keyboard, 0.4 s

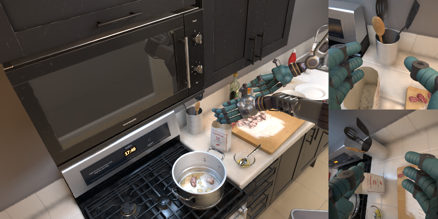R 497 832 1344, -82 52 23, 56 65 51, 95, tips 0 -64 232, 37 60 234, 0 60 234, -37 60 234. L 267 895 1219, -74 43 51, 57 0 82, 97, tips 0 64 232, 37 -61 235, 0 -61 235, -37 -61 235. Camera 1164, -7 57 82, 99 11 0

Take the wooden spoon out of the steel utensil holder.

R> a1 x4 thumb 0 2 0 L> w1 x8 index 0 2 0 middle 0 2 0 ring 0 2 0
